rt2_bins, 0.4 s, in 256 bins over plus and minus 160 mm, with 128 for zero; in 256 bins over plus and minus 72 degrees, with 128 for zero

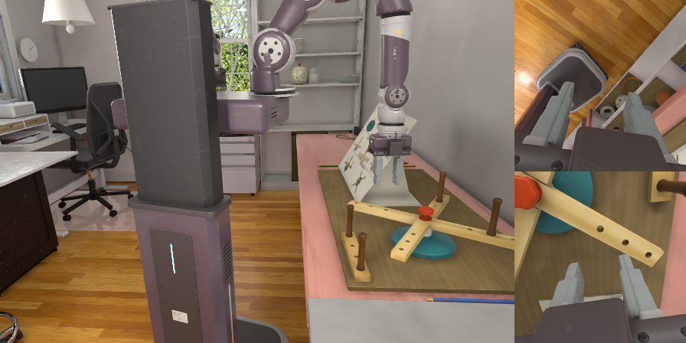R 109 -485 160, -1 0 -100, -36 93 0, 41. L 442 189 313, 0 0 -100, 64 -76 0, 56. Base. Camera -829 -474 472, 89 34 -30, 35 -94 -4

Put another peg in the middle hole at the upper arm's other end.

0 131 135 126 127 128 127 144 128 128 128 128 128 128 103 128 128 128
